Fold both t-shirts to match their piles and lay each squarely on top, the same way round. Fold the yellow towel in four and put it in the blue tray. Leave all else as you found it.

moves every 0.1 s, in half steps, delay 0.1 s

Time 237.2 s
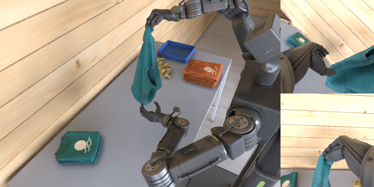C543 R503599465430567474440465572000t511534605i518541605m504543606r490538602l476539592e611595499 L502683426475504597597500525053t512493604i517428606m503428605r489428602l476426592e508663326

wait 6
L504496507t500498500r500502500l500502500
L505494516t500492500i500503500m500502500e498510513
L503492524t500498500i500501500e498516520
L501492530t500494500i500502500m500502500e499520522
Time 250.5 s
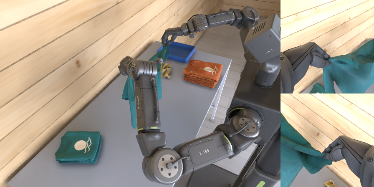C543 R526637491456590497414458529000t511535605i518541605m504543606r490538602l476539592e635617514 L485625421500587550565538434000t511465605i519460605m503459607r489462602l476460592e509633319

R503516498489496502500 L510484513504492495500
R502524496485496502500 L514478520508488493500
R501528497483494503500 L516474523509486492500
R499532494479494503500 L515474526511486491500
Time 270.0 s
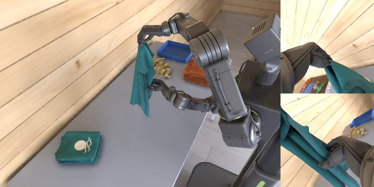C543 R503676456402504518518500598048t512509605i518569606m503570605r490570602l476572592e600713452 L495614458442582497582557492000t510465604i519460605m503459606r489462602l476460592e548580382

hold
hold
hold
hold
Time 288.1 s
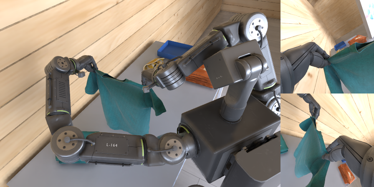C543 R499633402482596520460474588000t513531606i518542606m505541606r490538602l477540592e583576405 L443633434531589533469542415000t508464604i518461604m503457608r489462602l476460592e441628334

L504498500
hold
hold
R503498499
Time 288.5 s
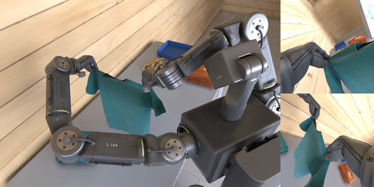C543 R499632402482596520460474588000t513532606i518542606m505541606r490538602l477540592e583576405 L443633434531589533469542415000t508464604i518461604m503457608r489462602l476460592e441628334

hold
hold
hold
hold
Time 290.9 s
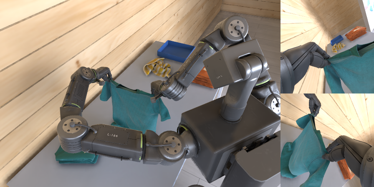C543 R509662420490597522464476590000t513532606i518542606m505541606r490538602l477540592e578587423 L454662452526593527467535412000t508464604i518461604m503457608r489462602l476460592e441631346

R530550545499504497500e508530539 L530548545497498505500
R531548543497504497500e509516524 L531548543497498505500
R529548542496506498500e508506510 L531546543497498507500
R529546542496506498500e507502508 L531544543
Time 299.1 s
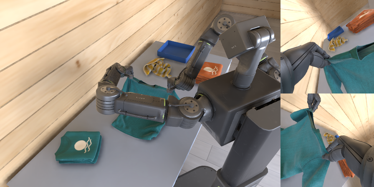C543 R532690459495598517471482594000t513532606i518542606m505541606r490538602l477540592e588605467 L477690492516596522469526409000t508464604i518461604m503457608r489462602l476460592e463636389

R492500483 L492498483 B503495500
R496500485e491498487 L496496485 B503496500
R498498490 L499498488 B502497500
R501498494 B501498500
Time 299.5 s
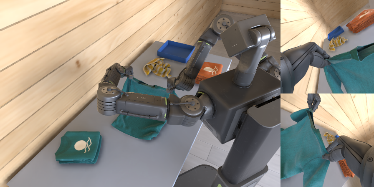C543 R532690458495598517471482594000t513532606i518542606m505541606r490538602l477540592e587605468 L477690491516596522470526408000t508464604i518461604m503457608r489462602l476460592e464636389

hold
R502498496 L502498496
hold
hold
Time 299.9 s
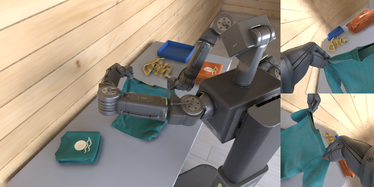C543 R532690458494598517471482594000t513532606i518542606m505541606r490538602l477540592e587605467 L477690491516596522469526408000t508464604i518461604m503457608r489462602l476460592e464637389

hold
hold
hold
hold
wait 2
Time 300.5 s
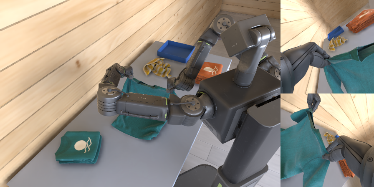C543 R532690458495598517471482594000t513532606i518542606m505541606r490538602l477540592e587605467 L477690491516596522469526408000t508464604i518461604m503457608r489462602l476460592e464637388

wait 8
R507506508 L508504506
R513514515499502497500 L513512515499500502500
R518522523e508520526 L518520523
R518524528497502497500e510526531 L520524529
R519526531497502497500e512528532 L521526531499502502500
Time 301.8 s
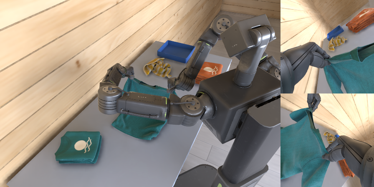C543 R533692461496599516471483594000t513532606i518542606m505541606r490538602l477540592e588606469 L478693493516596521469526408000t508464604i518461604m503457608r489462602l476460592e464637391

R521528531498502495500e512528532 L521528531498502504500
R524530530498502495500e514530533 L523530532
R525532533498504495500e516532533 L525530533498500504500
R526534536498504495500e517534534 L526532534498500504500
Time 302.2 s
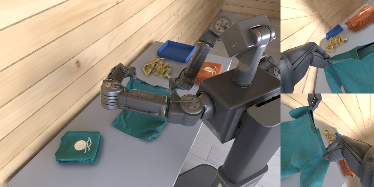C543 R536697466499599515472485595000t513532606i518542606m505541606r490538602l477540592e590610474 L481697499515597520468524408000t508464604i518461604m503457608r489462602l476460592e465638397

R525536538495504496500e518534532 L526532536
R525538538496502494500e520536533 L527536537498502504500
R525538538496502494500e522538534 L527536538
R527538538498502495500e524540535 L527538538498502504500
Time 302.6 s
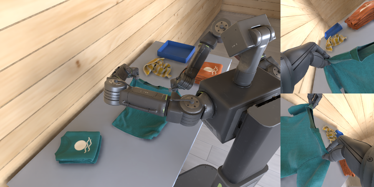C543 R540703472502599513473488596000t513532606i518542606m505541606r490538602l477540592e593615479 L485703504514597519467523408000t508464604i518461604m503457608r489462602l476460592e467640405

R527538538498504495500e527542537 L527538538
R526540540498504495500e524540530 L528538539498502504500
R526542540496504494500 L528538539498500504500
R526542540497504492500e513520515 L528538539500500504500
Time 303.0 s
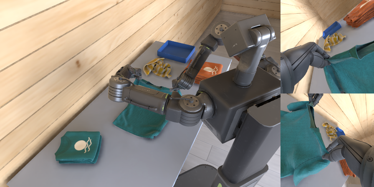C543 R544710479506599511475491596000t513532606i518542606m505541606r490538602l477540592e597622485 L489710511513598518466521408000t508464604i518461604m503457608r489462602l476460592e471644413

R526540540495504491500e510516511 L528540539500500504500
R527540538495504491500e510518511 L527540538499500506500
R527540538495504491500e510520511 L527540538
R526540540497504492500 L527538538499498506500
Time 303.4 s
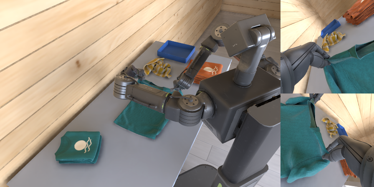C543 R548717485511599508476495597000t513532606i518542606m505541606r490538602l477540592e599625487 L493717518511598517465520408000t508464604i518461604m503457608r489462602l476460592e475648420

R524540539498504490500 L527540537
R523540537498504490500e513534515 L526538536500498504500
R524540535498504490500e515536516 L524538535500498504500
R522538534495504491500e519538517 L524536535500498504500
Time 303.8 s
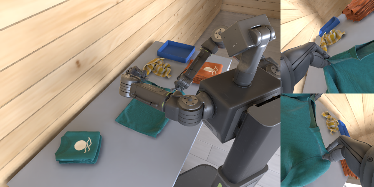C543 R551723491516598506478497598000t513532606i518542606m505541606r490538602l477540592e600629489 L496723524508598517466518408000t508464604i518461604m503457608r489462602l476460592e481653427

R522538534495504491500e514534513 L523536532500500504500
R521538531493504490500e506528507 L524538530498500504500
R519536531492504488500e503524503 L521536527498500504500
R518534528491504485500e501524503 L519534526498500504500
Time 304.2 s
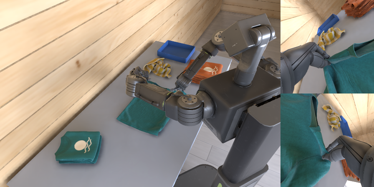C543 R555730497522598503481502598000t513532606i518542606m505541606r490538602l477540592e602634491 L500730529507599516465517408000t508464604i518461604m503457608r489462602l476460592e487658433

R514532526491502485500e505528504 L517532525497500503500
R513530524491502487500e507540508 L517528525497500503500
R514530522492502490500e513546510 L518528519
R510520516494502493500e516534509 L512518512
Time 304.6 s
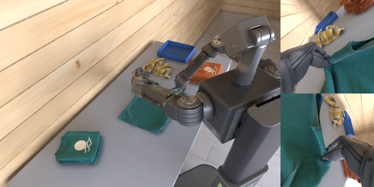C543 R557735501530595497483508598000t513532606i518542606m505541606r490538602l477540592e603639492 L502735534506599514465515407000t508464604i518461604m503457608r489462602l476460592e496665439

hold
hold
hold
hold
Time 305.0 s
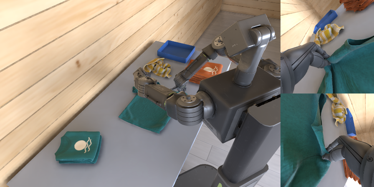C543 R558737503532595495484511598000t513532606i518542606m505541606r490538602l477540592e605643493 L503737535505599513465514407000t508464604i518461604m503457608r489462602l476460592e501668441

hold
R503500499
hold
L504496495
R503500499
L502496495
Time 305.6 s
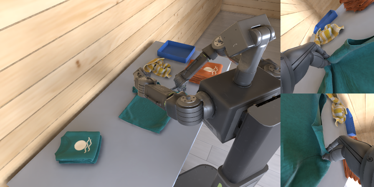C543 R558737503532595495484511598000t513532606i518542606m505541606r490538602l477540592e605643493 L503737535505599514465514407000t508464604i518461604m503457608r489462602l476460592e501668441

hold
R501500498
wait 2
R504500502 L503500497
R505504504 L506504501
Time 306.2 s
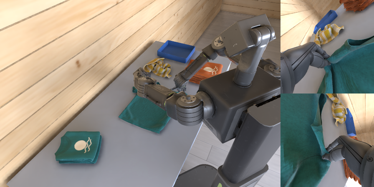C543 R558737503532595495484511598000t513532606i518542606m505541606r490538602l477540592e605643493 L503737535505599514465514407000t508464604i518461604m503457608r489462602l476460592e500667441

R506506505 L507506503
R506506505 L509506504
L505504502
R504502502
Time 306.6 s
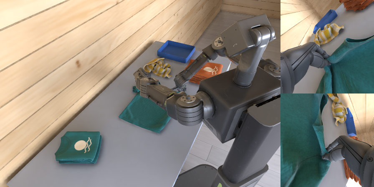C543 R559738504532595495484511598000t513532606i518542605m505541606r490538602l477540592e605644493 L504738536505599513465514407000t508464604i518461604m503457608r489462602l476460592e503669442

hold
R503500499
hold
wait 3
Le510514498
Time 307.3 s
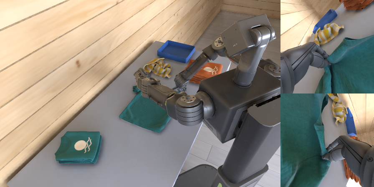C543 R559739504532595495484511598000t513532606i518542605m505541606r490538602l477540592e605644493 L504739537505599513465514407000t508464604i518461604m503457608r489462602l476460592e505670443

hold
Le511524496
hold
Le512524497
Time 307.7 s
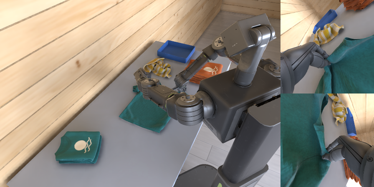C543 R559739504532595495484511598000t513532606i518542605m505541606r490538602l477540592e605644493 L504739537505599514465514407000t508464604i518461604m503457608r489462602l476460592e506672442

hold
Le516522498
Rt504532483i497482491m499492495r500502500l500502500 Lt508472485i497514492m501512493r500498500l500498500
R502498501t501515493i499499499m499503498r499509501l498508501 L502498496t506489495i499499500m500499498r500491501l498491501
